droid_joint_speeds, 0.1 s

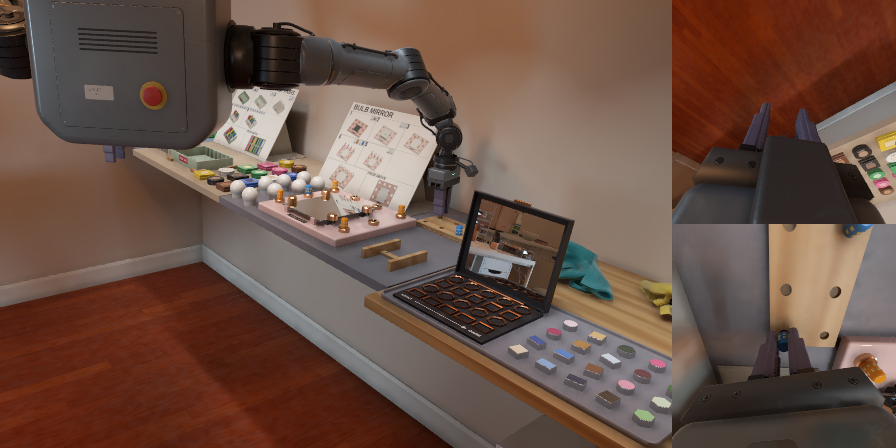R joints 86 52 -124 39 -62 26 29, 501 -646 38, 0 0 -100, -82 57 0, 17. L joints 111 43 -126 105 -66 10 -128, 480 271 141, 0 0 -100, 99 -12 0, 38. Torso joints 495. Base. Camera -1100 -422 543, 94 4 -33, 6 -100 5

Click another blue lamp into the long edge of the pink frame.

[0.58, 0.21, -0.02, 0.34, -0.47, -0.20, -0.27, 1.00, 0.00, 0.00, 0.00, 0.00, 0.00, 0.00, 0.00, 0.59, 0.000, 0.000, 0.000, 0.00]
